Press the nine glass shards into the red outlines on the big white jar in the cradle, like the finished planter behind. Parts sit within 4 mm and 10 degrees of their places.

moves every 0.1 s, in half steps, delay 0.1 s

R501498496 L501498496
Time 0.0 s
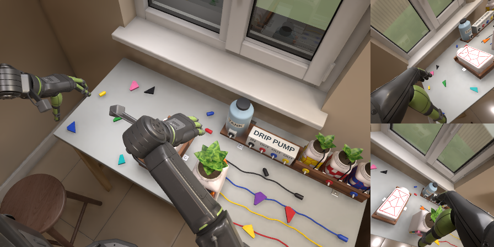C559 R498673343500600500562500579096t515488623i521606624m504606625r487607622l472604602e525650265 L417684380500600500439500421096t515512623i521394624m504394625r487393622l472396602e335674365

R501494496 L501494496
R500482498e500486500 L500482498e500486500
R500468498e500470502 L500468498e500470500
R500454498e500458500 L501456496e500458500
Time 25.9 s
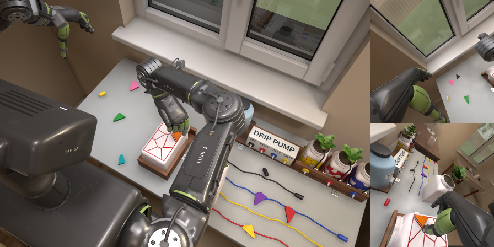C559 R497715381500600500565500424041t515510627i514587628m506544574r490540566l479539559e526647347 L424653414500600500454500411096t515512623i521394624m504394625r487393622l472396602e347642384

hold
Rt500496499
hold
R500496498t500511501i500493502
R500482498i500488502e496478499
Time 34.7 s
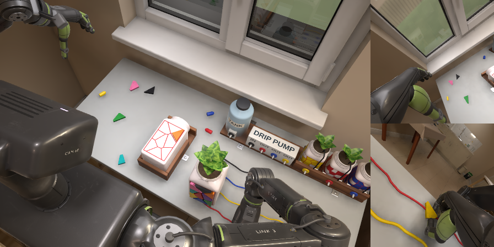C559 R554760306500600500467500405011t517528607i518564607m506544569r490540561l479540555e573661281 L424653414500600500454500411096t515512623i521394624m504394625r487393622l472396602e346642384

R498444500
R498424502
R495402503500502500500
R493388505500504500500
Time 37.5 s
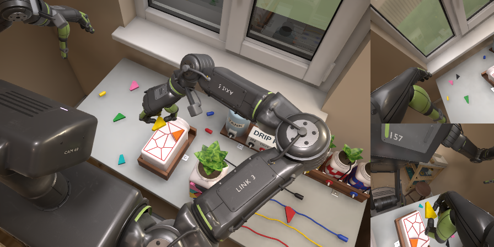C559 R483685366500600499401500490010t517528607i518564608m506544569r490540561l479540555e556623318 L424653414500600500454500411096t515512623i521394624m504394625r487393622l472396602e346642384

R468612526502518500500
R475614519502512500500
R484608512504508501500
R491596505
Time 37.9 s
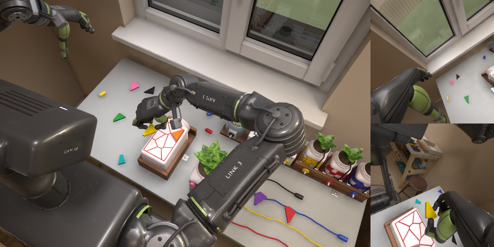C559 R475708372499600498400500503010t517528607i518564608m506544569r490540561l479540555e551632328 L424653414500600500454500411096t515512623i521394624m504394625r487393622l472396602e346642384

R496574499502502500500
R498554498
R500534498
R500520498
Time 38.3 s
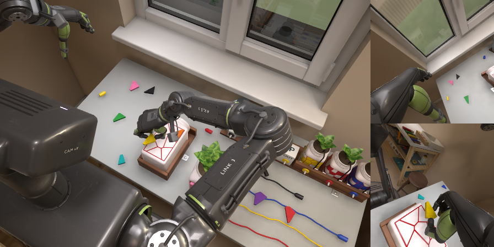C559 R474725373499600499400499505010t517528607i518564608m506544569r490540561l479540555e548642332 L424653414500600500454500411096t515512623i521394624m504394625r487393622l472396602e346642384

R500508498
hold
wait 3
R503498496
hold
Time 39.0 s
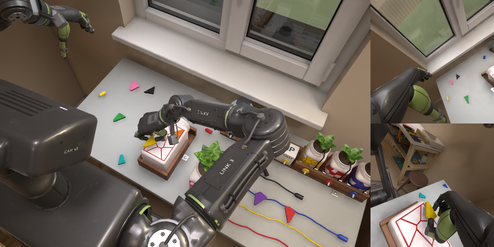C559 R474728374499600500400499505010t517528607i518564608m506544569r490540561l479540555e548644333 L424653414500600500454500411096t515512623i521394624m504394625r487393622l472396602e346642384

hold
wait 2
R501502496
R501504496500498498500
R503504496
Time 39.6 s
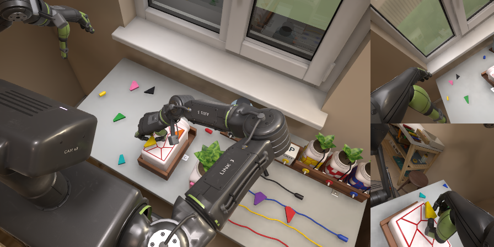C559 R474728373499600500400499505010t517528607i518564608m506544569r490540561l479540555e548644333 L424653414500600500454500411096t515512623i521394624m504394625r487393622l472396602e346642384

R503506496
R501508496
R500510498
R500510498
